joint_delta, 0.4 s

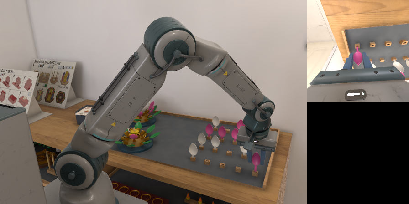R joints 68 34 28 103 -4 34 -44, 470 -367 70, 30 1 -95, -3 100 0, 27. Torso joints 463. Base. Camera -364 -496 568, 80 50 -33, 51 -86 -5

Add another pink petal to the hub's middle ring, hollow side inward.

R492446501494515552530496 B500500500
